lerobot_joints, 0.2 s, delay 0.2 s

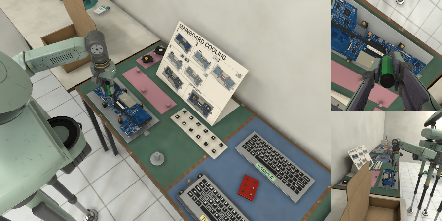R joints -104 102 69 127 68 99 121, 503 219 145, 0 0 -100, -54 84 0, 20. Torso joints 616. Base. Camera 227 -493 974, 38 45 -81, 76 -65 0
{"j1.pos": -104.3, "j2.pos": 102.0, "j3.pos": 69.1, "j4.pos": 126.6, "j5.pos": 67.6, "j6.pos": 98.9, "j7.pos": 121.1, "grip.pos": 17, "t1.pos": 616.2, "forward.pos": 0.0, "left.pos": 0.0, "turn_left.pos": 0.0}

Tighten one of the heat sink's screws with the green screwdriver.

{"j1.pos": -105.9, "j2.pos": 106.7, "j3.pos": 70.4, "j4.pos": 126.2, "j5.pos": 64.9, "j6.pos": 95.1, "j7.pos": 93.5, "grip.pos": 0, "t1.pos": 615.5, "forward.pos": 0.0, "left.pos": 0.0, "turn_left.pos": 0.0}
